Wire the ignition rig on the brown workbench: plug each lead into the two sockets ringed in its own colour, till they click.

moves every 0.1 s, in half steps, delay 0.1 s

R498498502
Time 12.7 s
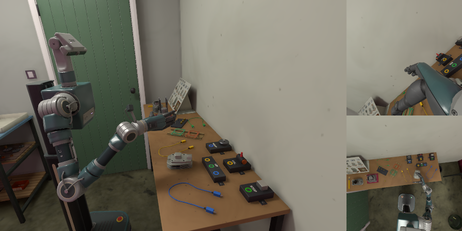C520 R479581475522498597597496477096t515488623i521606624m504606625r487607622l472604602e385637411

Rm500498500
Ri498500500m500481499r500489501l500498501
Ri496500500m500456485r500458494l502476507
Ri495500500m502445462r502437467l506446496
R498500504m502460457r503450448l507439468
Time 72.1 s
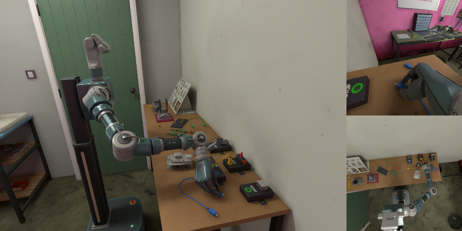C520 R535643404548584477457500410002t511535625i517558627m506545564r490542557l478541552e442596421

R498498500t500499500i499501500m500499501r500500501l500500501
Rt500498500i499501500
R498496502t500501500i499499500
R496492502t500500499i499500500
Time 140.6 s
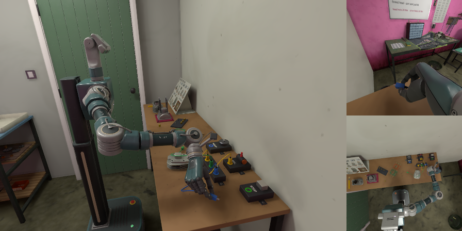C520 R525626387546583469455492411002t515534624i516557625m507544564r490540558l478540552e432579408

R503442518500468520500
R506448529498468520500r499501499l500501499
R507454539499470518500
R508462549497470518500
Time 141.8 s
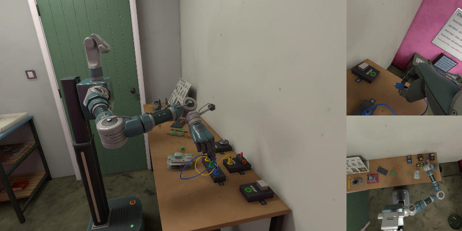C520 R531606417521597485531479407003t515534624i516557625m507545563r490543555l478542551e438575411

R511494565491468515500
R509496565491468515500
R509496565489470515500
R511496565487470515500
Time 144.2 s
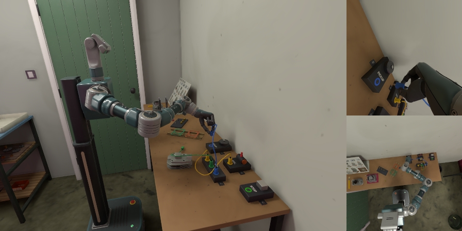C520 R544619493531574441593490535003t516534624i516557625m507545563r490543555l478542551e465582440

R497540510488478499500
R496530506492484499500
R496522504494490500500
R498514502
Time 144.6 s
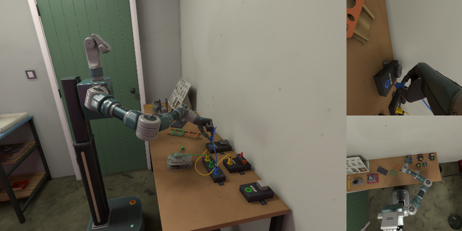C520 R544627495539569440587494549003t516534624i516557625m507545563r490543555l478542551e464584439

R498510502
R498504502500498500500
hold
hold
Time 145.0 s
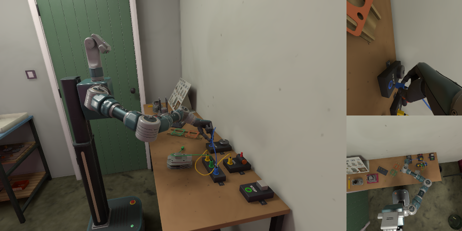C520 R545629495541569440586494551003t516534624i516557625m507545563r490543555l478542551e464585439

hold
R496500504498502502500
R494504503496502504500
R494508503
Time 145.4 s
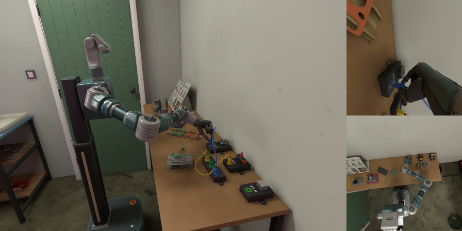C520 R544630495539568438586496550003t516534624i516557625m507545563r490543555l478542551e464585440

R496510502
R496512500
R496512500
R496510500
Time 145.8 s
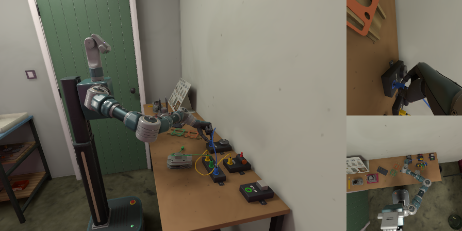C520 R544632495539568438586496551003t516534624i516557625m507545563r490543555l478542551e464586440

R496512500
R496512498
hold
hold
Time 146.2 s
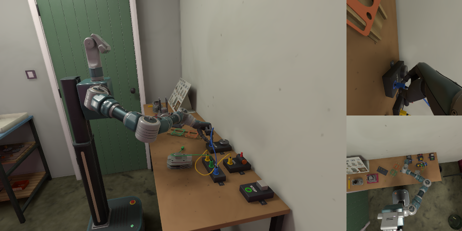C520 R544633495540568438586496551003t515534624i516557625m507545563r490543555l478542551e464587440

hold
hold
R496512498495500510500t503522492i504479491r500500501
R496518498491500515500t504525490i505476489e509490511
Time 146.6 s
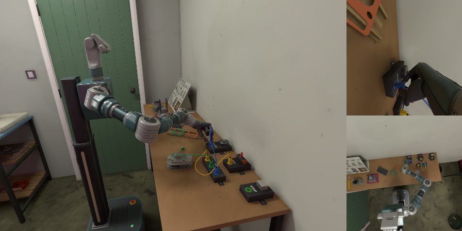C520 R544633495538568438586498551003t515534624i516557625m507545563r490543556l478542551e464587441

R494520498491500517500t504526489i505475488
R494522496493500517500
R493518493493500511500t503524490r500500499
R490518495495500508500
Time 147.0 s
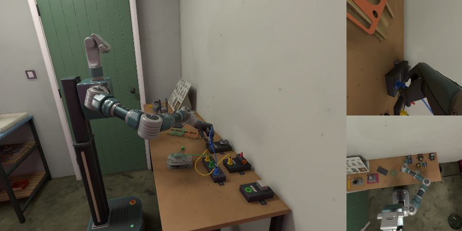C520 R544634495533568434585509551001t515536623i516559625m507545563r490543556l478542551e466585443

hold
hold
hold
R491520493t504527488i506470485
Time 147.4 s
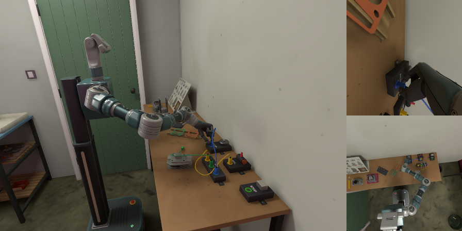C520 R544634495532568434585509551001t515536623i516559625m507545563r490543556l478542550e466585443

R489524491i506469485
R489524491t504528487i507469484
R489524491498502506500t504528487i506468484
hold
hold
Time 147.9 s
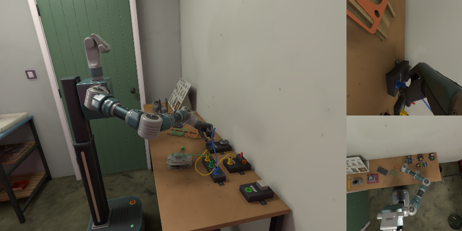C520 R544635495532568434585509551001t515536623i516559625m507545563r490543556l478542550e466585443

R492514495
R494504498
R496496500
R496492502
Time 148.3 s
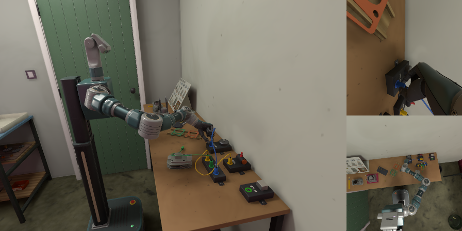C520 R544634495531568433585511551001t516536623i516559625m507545563r490543556l478542550e466584444

R496492502
hold
hold
R496496502t500515495i503483494
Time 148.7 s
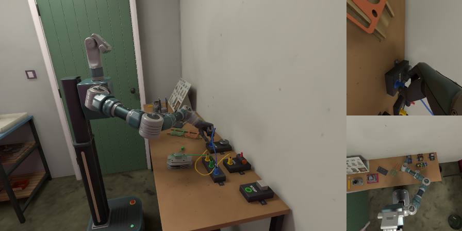C520 R544634495530568433586512551001t518536624i516558625m507545563r490543556l478542550e466584444

R498500500t499500500i500499500
Rt499499500i499501500
Rt500499500i499501500
Rt500498499i500501499
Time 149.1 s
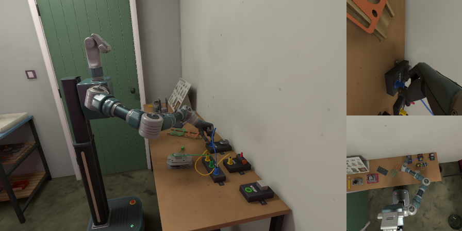C520 R544634495530568433586512550005t517534624i516561626m507545563r490543556l478542550e466584444

R498498502t500500499i500499499
R495492508t500495500i500505499m500500501r500499501l500500501
R493484513t498491501i499511500m500498504r500498504l500498504
R486472521504502500500t498491501i499510500m500499504l501497504
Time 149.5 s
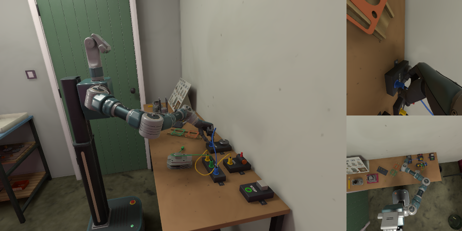C520 R544632496530568433586512550012t517529624i516566625m507544564r490542557l478541552e467584445

R478464524508506503500i499505500m500498507r500498506l501499503
R472468518513510507500m500500506r500500504l501498503
R469476507521514510500i500499500m500500506r500500504l501498503
R468484497525518510500r500500502l501499503
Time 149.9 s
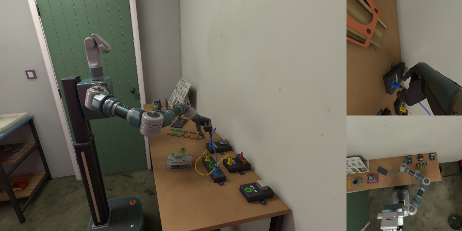C520 R538626500522576439588511546019t516524624i515571625m507543572r490541563l479538556e467582444

R464490495527520510500r500500502
R464494495529520510500r500500502
R463496491529520510500l500500501e481498466
R463496489529520508500
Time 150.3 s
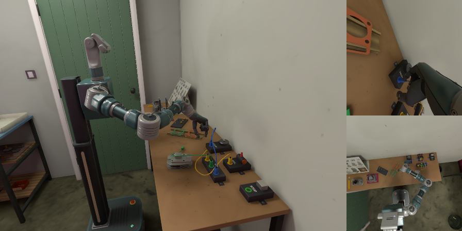C520 R530626499508589455594509534019t516523624i515571625m507543574r490541565l479538558e464583438

R463496489530520506500
R463498489530520506500l500501501
R463500487532520507500
R463500487532518505500
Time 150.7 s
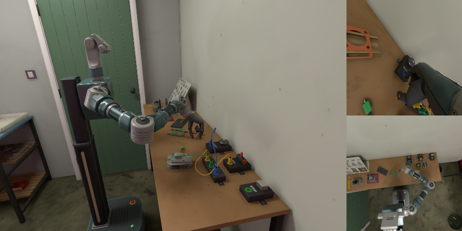C520 R522626496498597477597507522019t516523624i515571625m507543574r490541566l479539559e457584430

R463500487530518502500
R461502487530518502500
R461502487532518503500
R461502487532518501500
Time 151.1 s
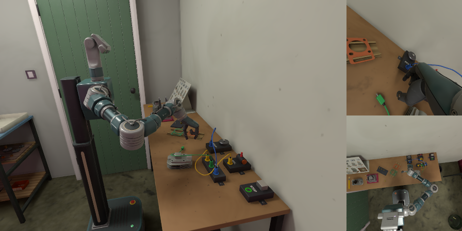C520 R514626494495600501599505510019t516523624i515571625m507543574r490541566l479539560e447584420

R461504487530520498500
R461506487530518498500
R461506487532518497500
R461508487532518497500
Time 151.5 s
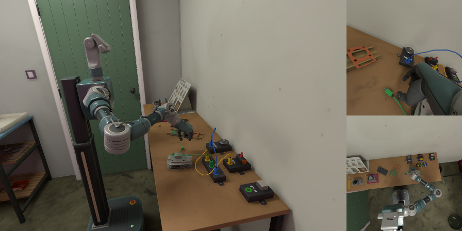C520 R506628492498597525600503496019t516523624i515571625m507543574r490541566l479539560e435581411

R461512487530518496500
R467520489531518495500
R472526494531516493500
R484526501527514494500
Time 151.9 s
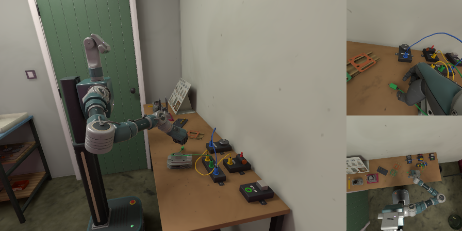C520 R499632490507588547599501484019t516523624i515571625m507543574r490541566l479539560e424576404

R496524506523512494500
R501520508514508495500
R501516508510506497500
R501510506
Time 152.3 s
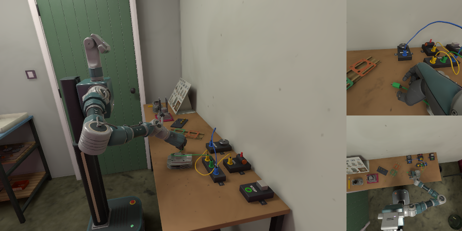C520 R500636492513581557597500477019t516523624i515571625m507543574r490541566l479539560e422577404

R500508504
R500504504
hold
hold
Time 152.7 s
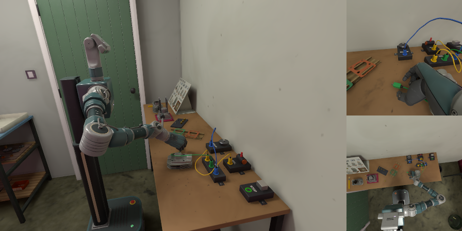C520 R500637492514580558597500477019t516523624i515571625m507543574r490541566l479539560e422578404

hold
R503504508498500500500t499501500i500499500
R509510515t500506499i501494499r500500499l500500499
R511518517496500502500t500502500i500498500r500499500l500499500
R511522515t500504499i500497499l501500500
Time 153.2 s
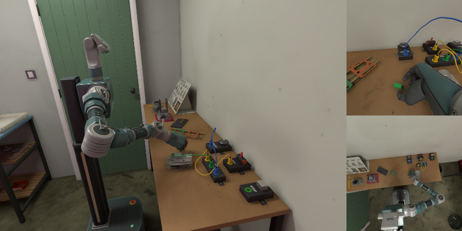C520 R502639494514581557597500477014t515526624i516568625m507543574r490541565l479539559e425582406

R509520511t501509498i501491498m500500498r500500498l500500498
R504518504498502500500t500501500i500499500m500500501r499500500l500501500
R500514502t500504499i500495499m500500499r500501499l500500499
R500508502498500500500t499494502i499505502m500500502r500500502l500500501
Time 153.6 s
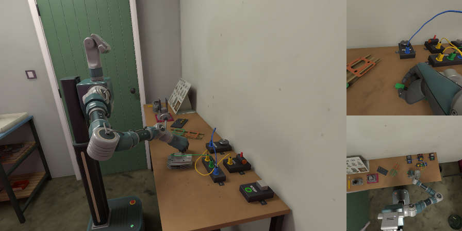C520 R503643495513582555597501476008t516531623i516563624m507543573r490540565l479539559e426586408

R500504502t499495501i499504501r500500501
hold
hold
hold
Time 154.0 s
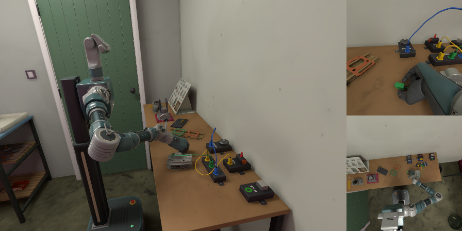C520 R504644495513583555597500476014t515526624i515567625m507543575r490540566l478539559e427586408

Rt500503500i500498500
Rt500505500i500496500
R498498502i500496500
Rt500504500i500495500
Rt500503500i500495500
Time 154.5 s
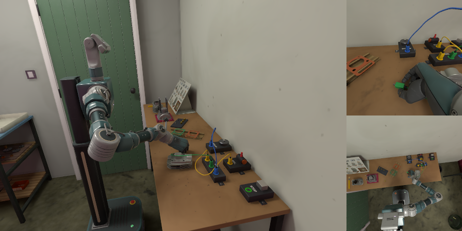C520 R504644495513583555597500476007t515531624i515563625m507543575r490540566l478539559e427586408

Rt500503500i501495500
Rt500504500i501495500
Rt500499500i500499500
Rt501506498i501493498m500500498r500500499
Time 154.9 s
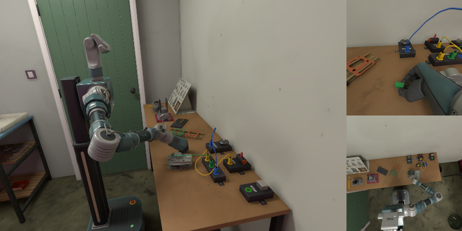C520 R504644495513583555597500476004t515533625i516559626m507543575r490540566l478539559e427586408

Rt501514495i502486494m500500497r500500497l501500497
Rt502519494i503483493m500500497
Rm500500497r500500497
Rt502518494m500500497r500500497l501500498
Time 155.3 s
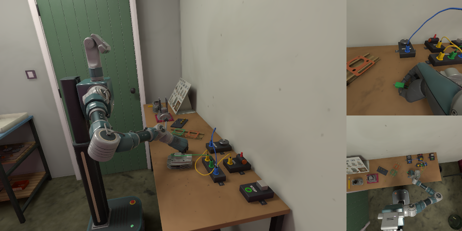C520 R504644495513583555597500476002t515534624i516558625m507543571r490540562l479539556e427586408

Rm500500497l501501498
Rm500500497r500500497l500500498
Rm500500497l500500498
Rm500500497r500501497l500500498
hold
Rm500500497r500501498l500501498
R498494502
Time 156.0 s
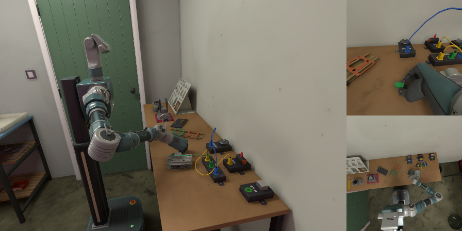C520 R504644495513583555597500476002t515534624i516558625m507544565r490541558l479540552e427586408

R498480502500498502500t502516494m500501498r500501499l500501499
R498464500496496504500i503485495l500501499
R503446492491490507500i502486495r499501499
R505434484485484511500t502515495r499501499
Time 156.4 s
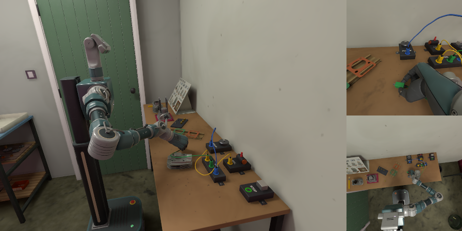C520 R504637495509585553598503480002t516535624i517558626m507545563r490542556l478541551e427582407

R508428471481480512500t501514496i501484494r500501499
R511428459479476512500
R512434447477474510500
R515444439477474510500
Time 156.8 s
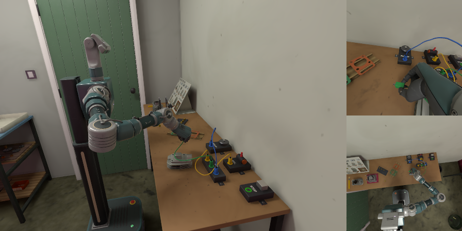C520 R506623485493592538599509495002t515534624i516558625m507545563r490543556l478541551e428574405

R516456433477474508500
R516464427475474506500
R514470423476472502500
R514476423476472500500e494482496
